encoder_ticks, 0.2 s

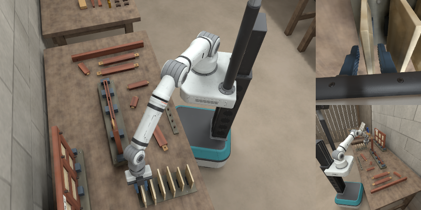R joints -69 64 59 21 44 -59, 280 728 81, -15 31 -94, -91 -42 0, 30. Torso joints 551. Base. Camera 138 1111 1334, 9 -56 -82, -99 -16 0
1262,2777,2723,2283,2552,1375,30,551,0,0,2048

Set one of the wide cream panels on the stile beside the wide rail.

1262,2777,2722,2283,2553,1375,8,551,0,0,2048
